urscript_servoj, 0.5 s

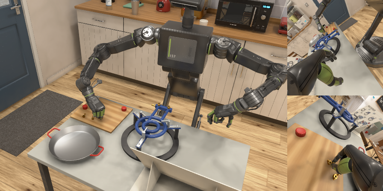R joints 37 62 -49 79 105 -62 -72, 453 -354 31, 0 0 -100, 34 94 0, 0, tips 15 40 124, 16 53 125, 7 43 68, -10 40 60, -21 40 55. L joints 64 72 -69 100 117 -75 -68, 396 299 166, -4 -1 -100, -1 100 -1, 66, tips 15 -6 124, 23 -87 125, 6 -87 125, -10 -40 66, -22 -39 60. Torso joints 415. Base. Camera 1446 280 967, -78 -29 -56, -37 93 3
servoj([0.6404, 1.0853, -0.8503, 1.3868, 1.8408, -1.0882, -1.2547]) # right
rq_move(255) # right
set_thumb([0.015, 0.040, 0.124]) # right
set_index([0.016, 0.053, 0.125]) # right
set_middle([0.007, 0.043, 0.068]) # right
set_ring([-0.010, 0.040, 0.060]) # right
set_little([-0.021, 0.040, 0.055]) # right
servoj([1.1227, 1.2618, -1.1964, 1.7410, 2.0493, -1.3021, -1.1877]) # left
rq_move(79) # left
set_thumb([0.015, -0.006, 0.124]) # left
set_index([0.023, -0.087, 0.125]) # left
set_middle([0.006, -0.087, 0.125]) # left
set_ring([-0.010, -0.040, 0.066]) # left
set_little([-0.022, -0.039, 0.060]) # left
set_torso([0.415])
set_base([0.000, 0.000, 0.0000])

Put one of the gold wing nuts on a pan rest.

servoj([0.6936, 1.1001, -0.8467, 1.4774, 1.7913, -1.0885, -1.0839]) # right
set_thumb([0.016, 0.050, 0.120]) # right
set_index([0.018, 0.041, 0.121]) # right
set_middle([0.007, 0.043, 0.064]) # right
set_ring([-0.010, 0.042, 0.057]) # right
set_little([-0.021, 0.042, 0.052]) # right
servoj([1.1225, 1.2616, -1.1964, 1.7402, 2.0496, -1.3023, -1.1885]) # left
set_index([0.024, -0.088, 0.126]) # left
set_middle([0.006, -0.088, 0.125]) # left
set_ring([-0.010, -0.040, 0.065]) # left
set_little([-0.021, -0.039, 0.059]) # left
set_base([0.000, 0.000, 0.0001])
